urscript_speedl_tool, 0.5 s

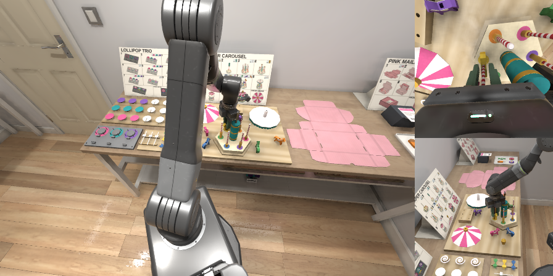R 101 594 583, 0 100 0, 41 0 -91, 22. Camera 685, 0 77 64, 100 0 0

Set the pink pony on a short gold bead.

speedl(in_tool([-0.020, -0.008, -0.150, 0.00, 0.00, 0.33]), a=5)
rq_move(193)
